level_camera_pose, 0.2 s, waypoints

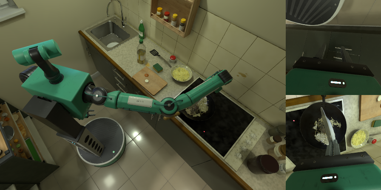R 441 894 572, -15 97 19, -63 -24 74, 3. L -582 1635 730, 74 59 31, -40 3 92, 51. Base. Camera 2084, 0 86 51, 100 0 0
R610723393485597519437476574003 L355909432574559531460503592051 B500500500

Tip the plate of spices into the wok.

R611724393484597519437475574000 L355909432574560531460502592051
